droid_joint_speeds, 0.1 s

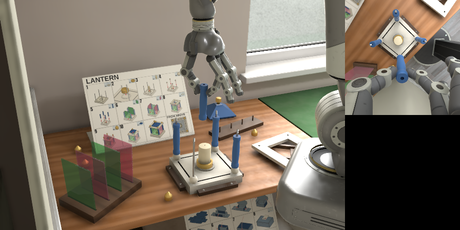R joints -13 3 -31 114 -21 77 143, 455 -123 326, -5 0 -100, -100 6 5, 15, tips 0 -22 175, 30 97 176, 0 16 178, -30 95 176. Torso joints 776. Base. Camera 22 922 793, 41 -80 -44, -89 -45 -1

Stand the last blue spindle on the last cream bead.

[-0.20, -0.03, 0.20, 0.17, 0.07, -0.18, 0.38, 1.00, 0.000, 0.000, 0.000, 0.000, 0.000, 0.000, 0.000, 0.000, 0.000, 0.000, 0.000, 0.000, 0.000, 0.000, 0.000, 0.00]
